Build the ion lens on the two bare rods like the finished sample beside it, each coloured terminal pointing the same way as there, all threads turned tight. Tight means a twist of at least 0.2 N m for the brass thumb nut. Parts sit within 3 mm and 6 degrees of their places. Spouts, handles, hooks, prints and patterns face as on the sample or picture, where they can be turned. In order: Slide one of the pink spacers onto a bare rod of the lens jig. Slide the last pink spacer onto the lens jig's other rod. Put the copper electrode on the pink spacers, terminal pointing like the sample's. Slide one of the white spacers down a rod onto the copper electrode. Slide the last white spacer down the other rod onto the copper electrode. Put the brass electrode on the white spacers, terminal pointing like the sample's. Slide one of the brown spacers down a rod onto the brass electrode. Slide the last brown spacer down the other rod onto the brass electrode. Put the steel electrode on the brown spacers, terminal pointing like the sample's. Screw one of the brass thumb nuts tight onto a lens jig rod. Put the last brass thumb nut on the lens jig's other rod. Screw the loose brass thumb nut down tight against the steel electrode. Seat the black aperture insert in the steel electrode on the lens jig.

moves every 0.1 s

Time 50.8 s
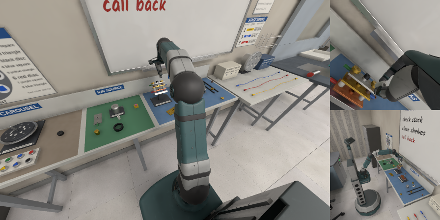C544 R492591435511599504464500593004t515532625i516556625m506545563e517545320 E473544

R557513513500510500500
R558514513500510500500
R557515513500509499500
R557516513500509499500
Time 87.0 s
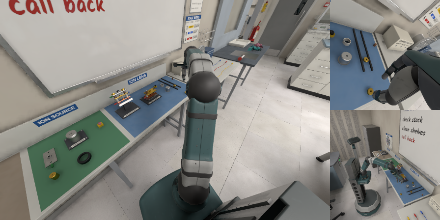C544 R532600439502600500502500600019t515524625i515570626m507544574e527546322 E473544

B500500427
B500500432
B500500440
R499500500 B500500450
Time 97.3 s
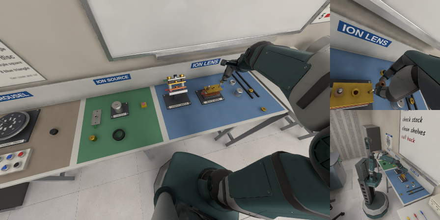C558 R579603366493600502533500594004t516532624i516557625m507544563e556528254 E523558

R499503500
R499507500
R500508500
R500508500
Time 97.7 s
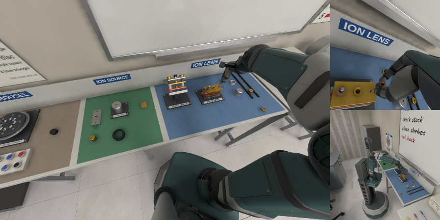C558 R578605366493600502533500594004t516532624i516557625m507544563e556528254 E523558

R500508500
R500509500
R500514500
R500518500
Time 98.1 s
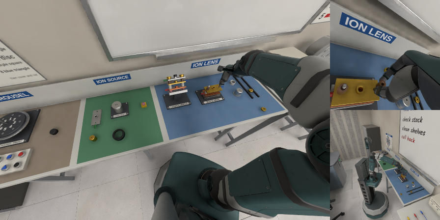C558 R578611367493600502533500594004t515532624i516557625m507544563e557528256 E523558

R500517500
R500512500
R500506500
hold
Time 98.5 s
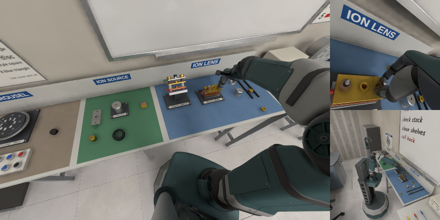C558 R578615367493600502533500594004t515532624i516557625m507544563e557528258 E523558

hold
hold
R500498500t501505499i501495499
R500495500t500501500i500499500
R500487500t500498500i500502500
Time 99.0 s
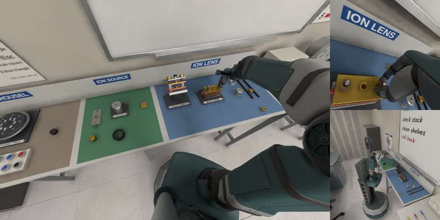C558 R578614366493600502533500594004t515532624i516558626m507544563e557528257 E523558

R500478500t500496500i499504500
R500475500t500492499i499510499m500500502
R500479500t500493500m500497504
R500488500t500498500m500499507
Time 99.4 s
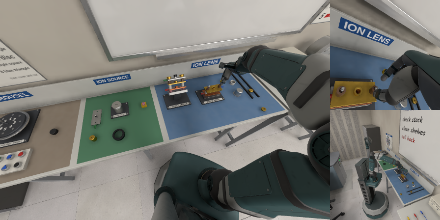C558 R578605367493600502533500594015t515525624i516566625m507543565e556528254 E523558

R500495500i500502500m500500506
Rm500501506
Rm500500502
Rm499500502
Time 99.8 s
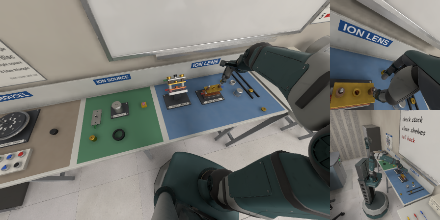C558 R578604367493600502533500594015t515525624i516569625m507543572e556528254 E523558

Rt500496501i499505501m499501501
Rt500485502i499517502
Rt500472501i500529500m500501501
Rt500469498i500529497m500500501
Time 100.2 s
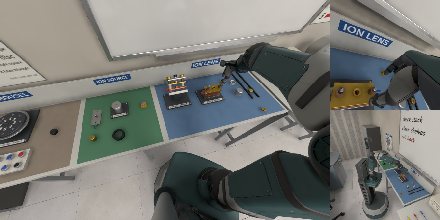C558 R578604367493600502533500594047t515505626i515592627m506544573e556528254 E523558

Rt500476497i501520497
hold
hold
hold
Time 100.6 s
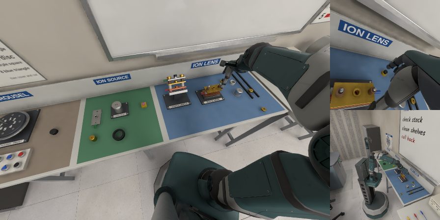C558 R578604367493600502533500594072t515488623i516606624m506543574e556528254 E523558

R500498500t500503501i500498501
R500490499t500515502i500490502
R498479499500499499500i500489501
R492465498500497499500t500503501i499496501
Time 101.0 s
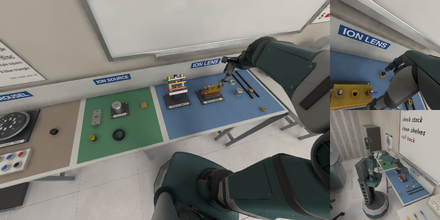C558 R577598366493600502532500595054t515501625i516595625m506543574e556528253 E523558

R484457497500496499500t500504500i500494501m500500499
R471459493500493499500t500500499i500495500m500500501
R458469490500490499500t500500499i500497499
R449482488500488500500t500500499i500499499m500500501
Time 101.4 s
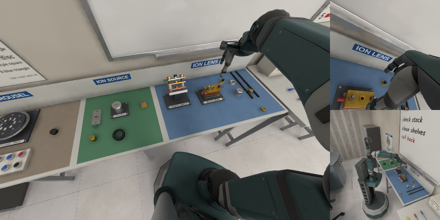C558 R564582363494600502520499598053t515500625i515592625m506543575e554527246 E523558

R444493488500486500500t500502500i500499500
R442503488500485500500t500508501i500493501m500500498
R442508487500485500500t500501500i500497500m500500499
R441511487500485500500t500504500i500495500m500500499
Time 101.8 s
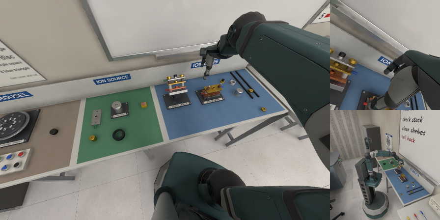C558 R542583356495600501499499600046t515504625i515587626m506543573e555528239 E523558

R441512487500485500500t500498499i500504499m500500501
R441512487500484500500i500504500
R441512486500484500500
R440513486500484500500
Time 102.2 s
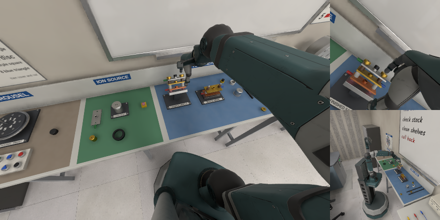C558 R519588351496600500476499597049t515503624i515591626m506543574e556528238 E523558

R440513486500485500500
R440512486500485500500
R440513486500485500500
R440513486501485500500
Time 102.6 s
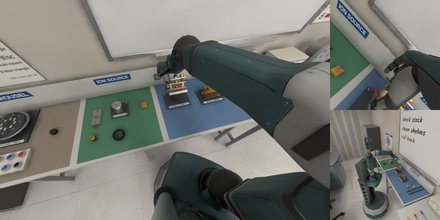C558 R495593345497600500455499589049t515503624i515591626m506543574e555528243 E523558

R440512485501486500500
R441512484500486501500
R441513485500487500500
R441513485501487500500
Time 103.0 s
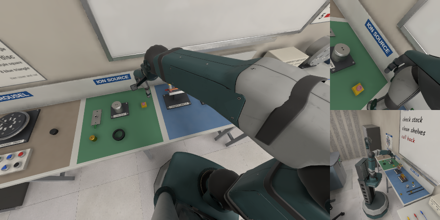C558 R472598339498600500438499579049t515503624i515591626m506543574e550528250 E523558

R441513485501487501500
R441512484500488501500
R441512484500489500500
R442513485501489500500
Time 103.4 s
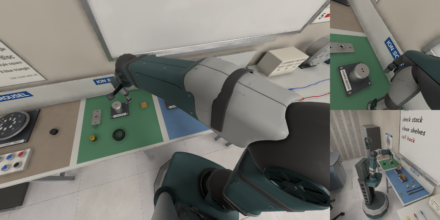C558 R449603332499600500425499567049t515503624i515591626m506543574e540530258 E523558

R442513485501489501500
R443514484501490501500
R444516484501491501500
R445520485500492500500
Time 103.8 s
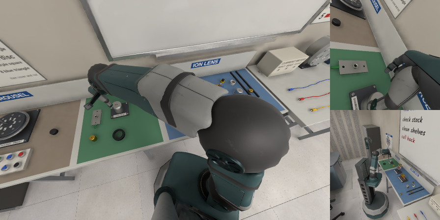C558 R426608326498600501417498555049t515503624i515591626m506543574e526535264 E523558

R447524486500492500500
R453530488501493501500
R461533489501495501500
R475531493500497501500
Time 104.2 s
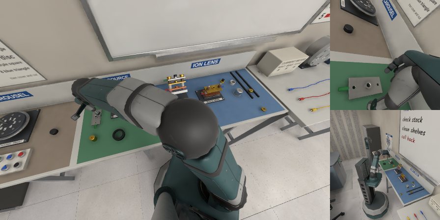C558 R408620321499600501412498547049t515503624i515591626m506543574e512543269 E523558

R488525496
R496514498
hold
hold
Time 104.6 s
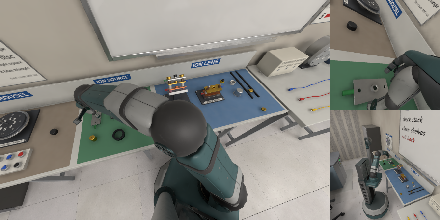C558 R406626321498600501412498547049t515503624i515591626m506543574e508546270 E523558

hold
R494496503501500502500
R486494507503500505500
R476497513504500508500
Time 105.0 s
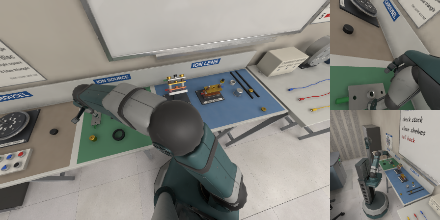C558 R403624322495600503412494547049t515503624i515591626m506543574e507546271 E523558

R469501518505500509500
R465506521505500509500
R467509520504500507500
R476512514
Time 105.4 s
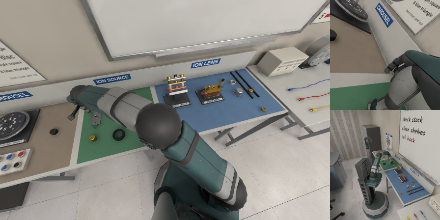C558 R387627331483598509414481546049t515503624i515591626m506543574e499555275 E523558

R488513508501500502500
R499508504
R507502503500501501500
R511500504
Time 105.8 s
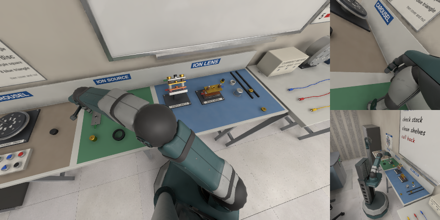C558 R387630333482598510414479547049t515503624i515591626m506543574e497558277 E523558

R512500505500501500500
R510500505500501500500
R507498504500501500500
R505493500499500499500
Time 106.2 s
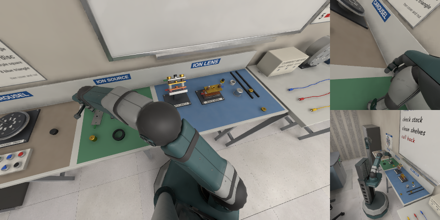C558 R390630334482598510415479548049t516503624i515591626m506543574e499556277 E523558

R505486496498500497500
R514486488497499495500
R525491480496499493500
R530496476495499493500
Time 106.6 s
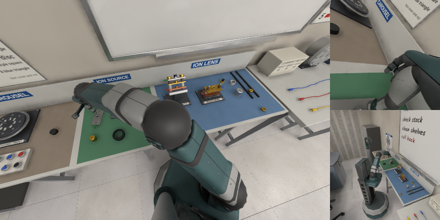C558 R397625330489599507414487548049t516503624i515591626m506543574e503551274 E523558

R530499477495499493500
R524501482496499494500
R516501487497499496500
R508501493
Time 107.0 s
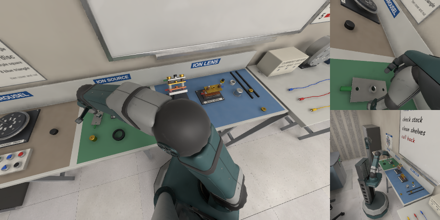C558 R408625321497600502412497548049t516503624i515591626m506543574e509545270 E523558

R503500498499500499500
hold
hold
R499502499t500501499i500497497
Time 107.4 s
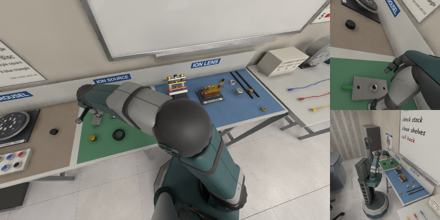C558 R408625321498600501413497548049t516503624i515591626m506543574e510544270 E523558

R499504499t500505493i500496495
R500507500i500495492
R500508500t499504493i499496492
R499510499t500505491i500496492
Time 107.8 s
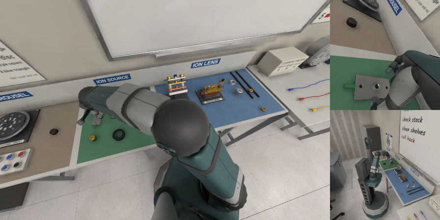C558 R408628321498600501413497548040t515509617i515584618m506543574e509545270 E523558

R499511499t500506491i500496492
R500511500t501505492i501496493
R500510500t501505495i501496495
R500509500t501504498i501496498
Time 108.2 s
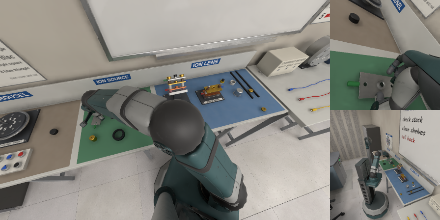C558 R407633321498600501412497548029t516516607i516578608m506543574e507546271 E523558

R500508500t500505499i500496499
R501506500t500505500i500495500
R501504500t500504500i500495500
R500502500t500503500i500495500
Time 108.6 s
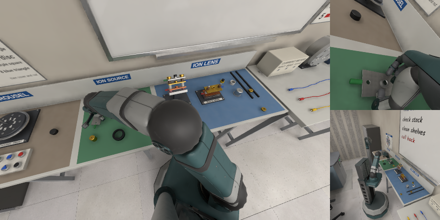C558 R408635321498600501412497548022t516521607i517573608m506543574e507547271 E523558

R500502500i501495500
Ri501495500
Rt501501500i501495500
Rt501504500i501495500
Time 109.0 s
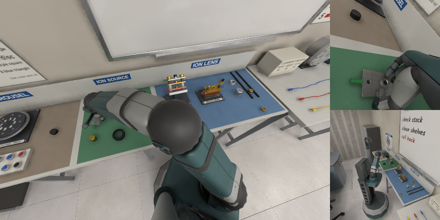C558 R408635321498600501412497548017t517523606i518566608m506543574e507547271 E523558

Ri500495500
Rt500504500i500495500
Rt500504500i500495500
Rt501504500i501495500
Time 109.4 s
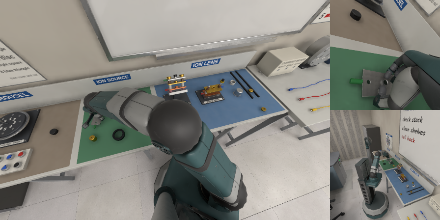C558 R408635321498600501412497548009t517528606i518561608m506543574e507547271 E523558

Rt501504500i500499500
Rt501504500i500501500
Rt500501500i500499499
Rt501506497i502491496m500500498
Rt501514493i503483491m500500497
Rt502520489i504479486m500500497
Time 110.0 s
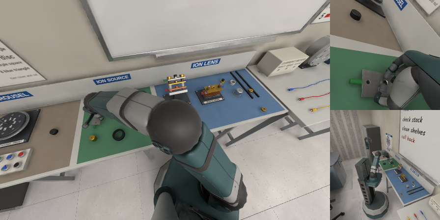C558 R408635321498600501412497548005t518532606i519559608m506543573e507547271 E523558

Rm500500497
R500500499t502521488i504478485m500500497
R500495500m500500497
R501488500m500500497
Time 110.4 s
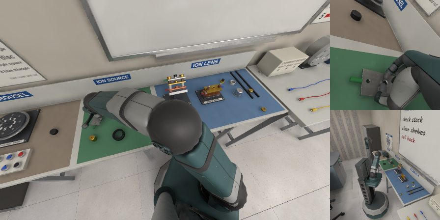C558 R408635321498600501412498548004t519532607i518559609m506544569e507547271 E523558

R503475501
R507463502500502500500t501521486m500500497
R517455505499503500500
R527452507499505500500t501522485m500500497
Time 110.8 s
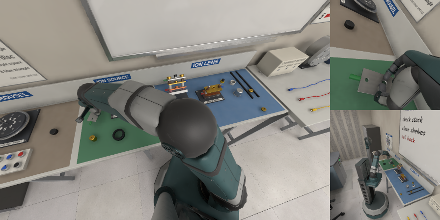C558 R411621322498600501414498550004t519532608i518558609m506544565e513542269 E523558

R537457509499506501500
R544466510499507501500
R550474512499508500500m500501499
R553480513499509500500
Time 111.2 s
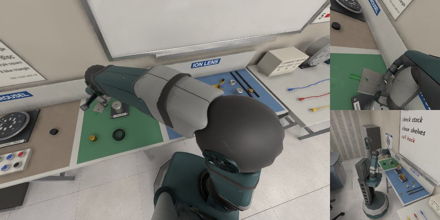C558 R428606326496600500419497559004t519532608i518559609m506544563e527534264 E523558

R555486514499510500500
R556490515499511500500
R557491515499511500500
R557491515499511500500
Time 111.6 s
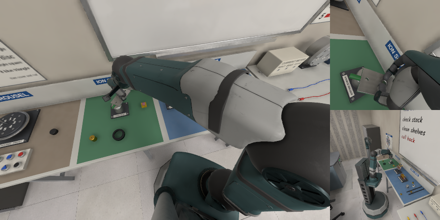C558 R451601332495600499429497571005t519532608i518559609m506545563e541529257 E523558

R558491515499512500500
R558492515499513500500
R559492515499513500500
R559492515499514500500
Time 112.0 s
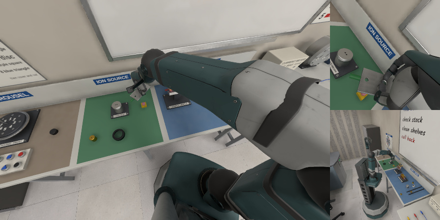C558 R474598338494600499443498582005t519532608i518559609m506545563e551528250 E523558

R559491516499514500500
R559491516500514500500
R559492516500515500500
R559492515500516500500
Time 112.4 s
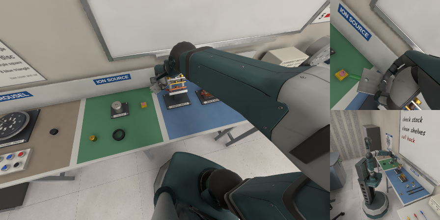C558 R497594345493600499462498592005t519532608i518559609m506545563e556528242 E523558

R559492515499516500500
R560492515499516500500
R560491515500516500500
R561491514500516500500
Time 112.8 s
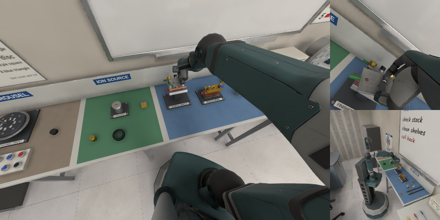C558 R518591350492600500482499598005t519532608i518559609m506545563e556528238 E523558

R561492514500516500500
R560493515500516500500
R561496514500516500500
R561501513500516501500
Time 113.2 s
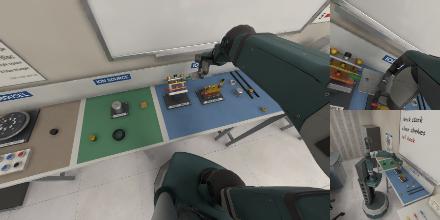C558 R544588357491600502508499600005t519532608i518559609m506545563e555528239 E523558

R559510513500515500500
R555520513500513500500t500522484
R545531510500510500500
R533539506501507500500
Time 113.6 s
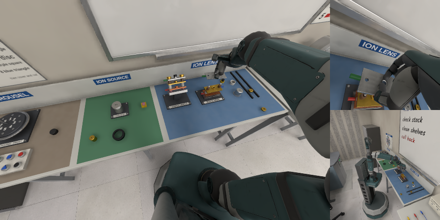C558 R565596363490599503526499596005t519532608i518559609m506545563e554527246 E523558

R520535503501504499500
R510526501
R504514500
hold
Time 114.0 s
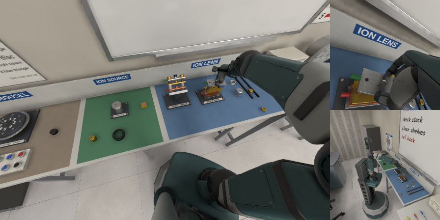C558 R569607364491599504530498596004t519532608i518559609m506545563e555528250 E523558

hold
hold
hold
R500501501498494496500
R499502502496487492500
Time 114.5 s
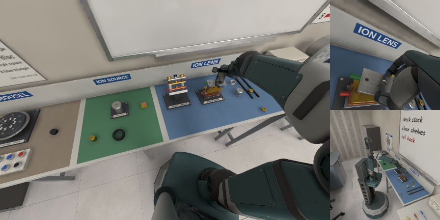C558 R570607364493600503526499596004t519532608i518559609m506545563e555528251 E523558

R498502502496485490500
R498501501497487492500
R498501500499492495500
R499503500
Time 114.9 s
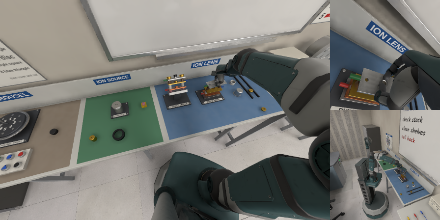C558 R570608364504600499510501600004t519532608i518559609m506545563e555528253 E523558

R499503500
R500502500t499521484i505478485
R500502500
R500502500
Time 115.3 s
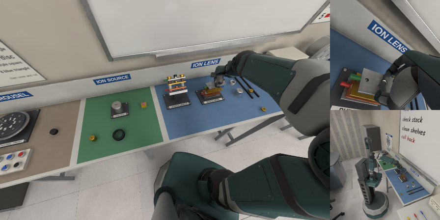C558 R570610364505600499509500600004t519532608i518559609m506545563e555528253 E523558

R500502500
R500502500
R500502499i505477483
R500503499
